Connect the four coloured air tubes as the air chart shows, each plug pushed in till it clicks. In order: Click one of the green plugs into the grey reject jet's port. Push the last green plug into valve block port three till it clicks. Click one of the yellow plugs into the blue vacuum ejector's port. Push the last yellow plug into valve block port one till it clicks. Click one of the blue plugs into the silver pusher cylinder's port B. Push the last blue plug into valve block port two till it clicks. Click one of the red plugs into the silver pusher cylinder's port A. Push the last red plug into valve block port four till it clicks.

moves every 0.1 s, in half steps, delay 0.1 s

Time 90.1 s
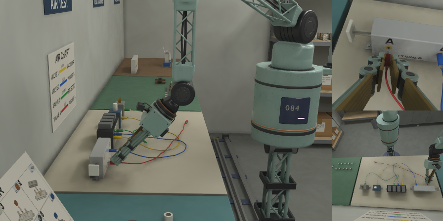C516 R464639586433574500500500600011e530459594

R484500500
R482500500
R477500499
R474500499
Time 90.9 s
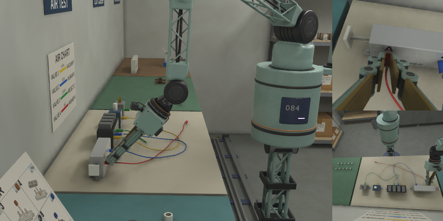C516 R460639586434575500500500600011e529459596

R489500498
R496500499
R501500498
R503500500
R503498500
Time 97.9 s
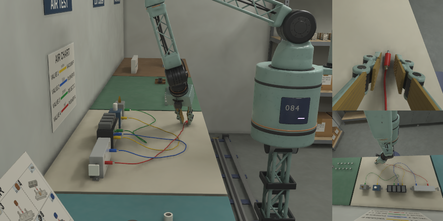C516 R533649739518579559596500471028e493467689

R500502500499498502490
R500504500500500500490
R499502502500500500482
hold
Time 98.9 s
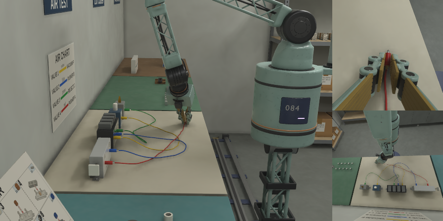C516 R533649739517579559596500472011e493467690

R498480499500488500500
R492462493500478500500
R485450487500470500500
R476446476501464498500
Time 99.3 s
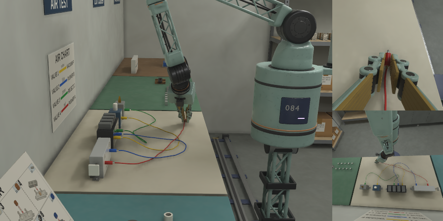C516 R532645739512579560598500480011e495463688

R467450468503462500500
R459460462503460500500
R455470461502460501500
R452476458500460500500
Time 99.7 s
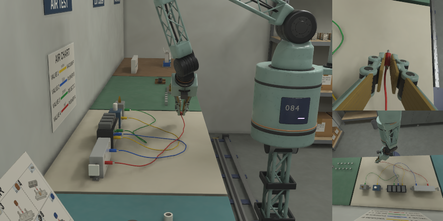C516 R526635733496579561600500507011e499454679

R452480455500462500500
R452482455500462500500
R452488455499460502500
R449490455499460502500
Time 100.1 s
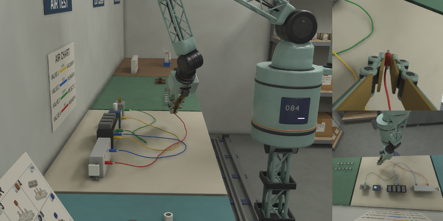C516 R516630724480579558594499533011e502450671

R449492455499460502500
R449494455499460502500
R449498455499460502500
R447500454497460503500
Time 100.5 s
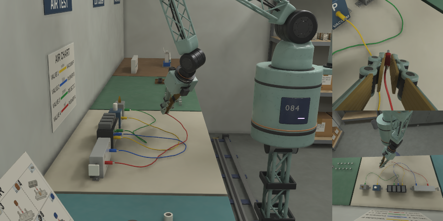C516 R505629714465579551581499558011e503448667

R446502456497460503500
R447502457499458502500
R447504457499458502500
R447508457497458500500
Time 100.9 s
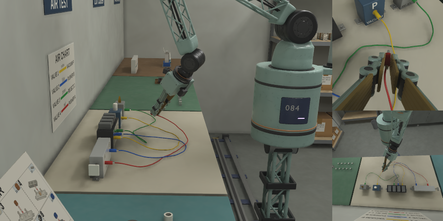C516 R495629705452579539562499578011e503449667

R445512460496460502500
R443514461496460502500
R445518463496458502500
R446522464497458500500
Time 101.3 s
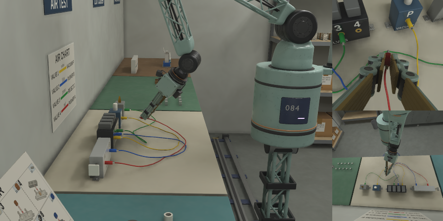C516 R483631696443579525539499592011e502450672

R448526471497460500500
R455528479496464499500
R462528488494468500500
R476522495496476502500
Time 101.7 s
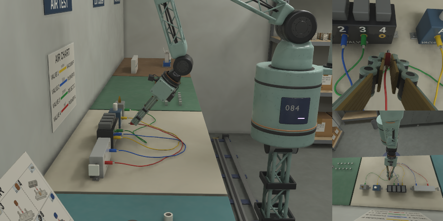C516 R473636689439579509513498599011e499454680

R484516500497486500500
R493508502
R497504503500498500500
hold
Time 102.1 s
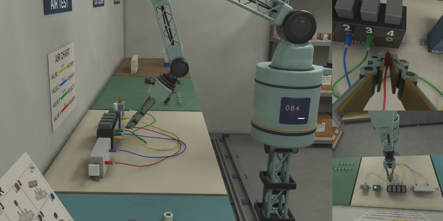C516 R469639689439579501501500600011e497457688

hold
R492500501
R483500498
R476502497
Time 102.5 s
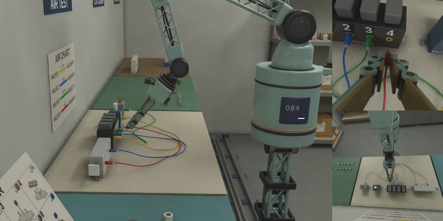C516 R469639689438579501501500600011e497457688

R474500499
R476500500
R479500500
R484500500
